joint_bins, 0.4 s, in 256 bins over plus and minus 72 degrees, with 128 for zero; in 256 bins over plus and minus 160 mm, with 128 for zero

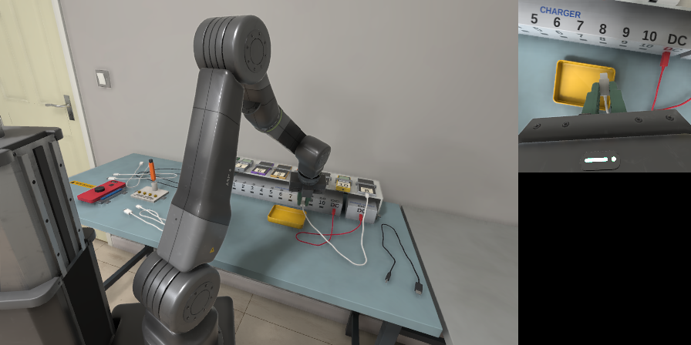R joints -47 27 92 16 41 -40, 418 360 82, 9 37 -92, 97 -23 0, 15. Torso joints 339. Base. Camera 144 -355 505, 15 91 -40, 99 -14 5

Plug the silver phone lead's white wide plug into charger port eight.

119 138 127 113 115 166 0 128 128 128 128
